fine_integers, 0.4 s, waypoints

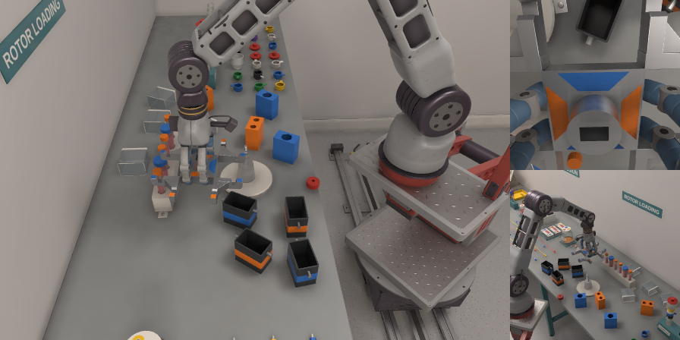R 787 -245 172, 1 0 -100, 65 76 1, 71, tips 18 -44 146, 18 43 146, -18 43 146, -18 -44 146. Base. Camera 1101 367 785, -45 -58 -68, -79 61 0
78680,-24460,17195,10924,29385,69,7086,1843,-4381,14624,1842,4304,14611,-1842,4302,14640,-1842,-4387,14612,0,0,0

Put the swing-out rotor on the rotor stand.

63152,-28448,17402,9649,29941,9,5587,1842,-809,13665,1842,-1032,12614,-1842,-1093,12632,-1842,1009,12610,9,13,0
